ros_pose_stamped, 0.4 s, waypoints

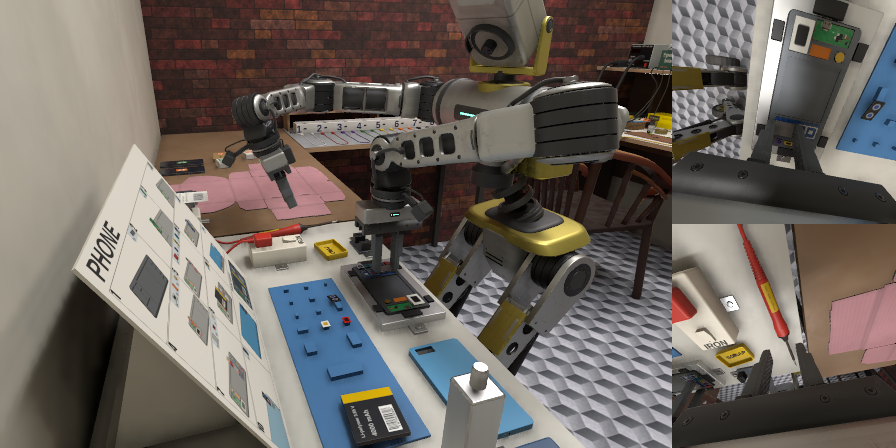R 465 -157 87, -34 4 -94, -11 -99 0, 33. L 369 108 33, 1 -1 -100, 99 -11 1, 25. Base. Camera 743 719 409, -38 -84 -39, -91 41 0
right_pose: {position: {x: 0.4651, y: -0.1573, z: 0.0871}, orientation: {x: -0.983, y: 0.054, z: 0.174, w: 0.010}}
right_gripper: {position: 0.0330}
left_pose: {position: {x: 0.3689, y: 0.1084, z: 0.0332}, orientation: {x: 0.745, y: 0.668, z: 0.001, w: 0.005}}
left_gripper: {position: 0.0247}
base: {forward: 0.0000, left: 0.0000, turn_left: 0.000}

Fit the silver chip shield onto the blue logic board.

right_pose: {position: {x: 0.4650, y: -0.1572, z: 0.0871}, orientation: {x: -0.983, y: 0.054, z: 0.174, w: 0.009}}
left_pose: {position: {x: 0.3692, y: 0.1085, z: 0.0305}, orientation: {x: 0.744, y: 0.668, z: 0.001, w: 0.005}}
left_gripper: {position: 0.0397}
base: {forward: -0.0002, left: 0.0000, turn_left: 0.000}
